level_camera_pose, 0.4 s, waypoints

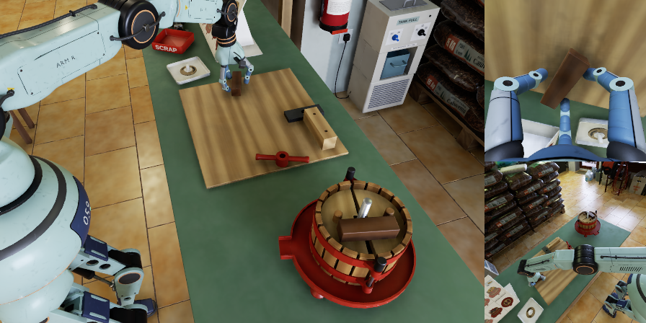R -50 707 1019, 10 99 4, -99 10 3, 63, tips 0 -39 147, 34 20 147, -34 19 147. Base. Camera 1491, -2 74 67, 100 3 0
R488677505510599504401510503063t500500500i500500500m500500500 B500500500

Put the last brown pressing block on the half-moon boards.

R488677505510599504401510503040t500513500i489493500m511494500
